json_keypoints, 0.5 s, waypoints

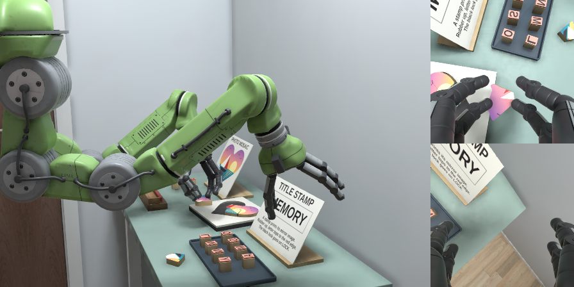R 589 -304 990, 48 5 -88, 74 -56 37, 126, tips 18 -74 147, 18 74 147, -18 74 147, -18 -74 147. L 484 90 900, 10 -41 -91, -97 -26 1, 35, tips 18 26 146, 18 -26 147, -18 -21 148, -18 21 148. Base. Camera 103 -1279 1337, 29 94 -21, 96 -29 -2
{"right": {"points": [531.3, -310.5, 1094.9, 534.2, -263.2, 962.7, 642.8, -344.7, 1016.6], "thumb": [18.4, -73.8, 146.7], "index": [18.4, 73.7, 146.7], "middle": [-18.4, 73.7, 146.7], "ring": [-18.4, -73.6, 146.7]}, "left": {"points": [471.9, 139.2, 1008.9, 457.4, 82.5, 900.5, 510.8, 96.8, 900.1], "thumb": [18.4, 25.7, 146.5], "index": [18.4, -25.7, 146.8], "middle": [-18.4, -21.3, 147.7], "ring": [-18.4, 21.2, 147.6]}, "base": [0.0, 0.0, 0.000]}

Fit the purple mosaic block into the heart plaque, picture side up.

{"right": {"points": [531.3, -310.6, 1094.9, 534.1, -263.3, 962.6, 642.7, -344.7, 1016.5]}, "left": {"points": [594.6, 184.4, 1017.1, 565.3, 141.0, 905.7, 620.5, 139.3, 905.6], "thumb": [18.4, 25.6, 146.6], "index": [18.4, -25.7, 147.1], "middle": [-18.4, -3.3, 141.5], "ring": [-18.4, 2.3, 140.5]}, "base": [0.0, 0.1, 0.000]}
